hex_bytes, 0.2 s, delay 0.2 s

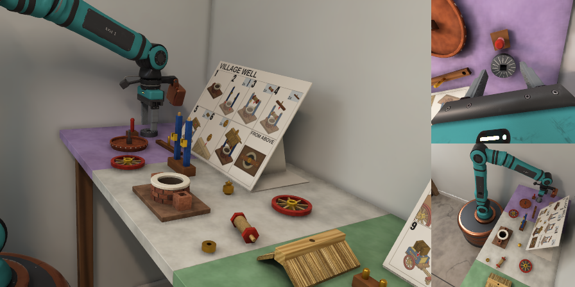R -195 357 1356, 0 100 0, -52 0 86, 70. Camera 396, 2 29 96, 100 -8 0

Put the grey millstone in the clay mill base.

7F980083A8008008005D7
